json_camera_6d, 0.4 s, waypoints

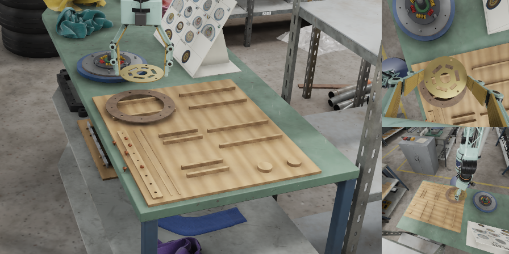R -153 -177 1920, -4 87 49, 100 3 2, 137. Base. Camera 919, 4 -87 -50
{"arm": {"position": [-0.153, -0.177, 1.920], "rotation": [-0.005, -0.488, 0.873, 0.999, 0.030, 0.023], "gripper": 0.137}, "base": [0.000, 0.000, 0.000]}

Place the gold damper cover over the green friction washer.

{"arm": {"position": [-0.222, -0.253, 2.037], "rotation": [-0.089, -0.497, 0.863, 0.995, -0.011, 0.097], "gripper": 0.128}, "base": [0.000, 0.000, 0.000]}
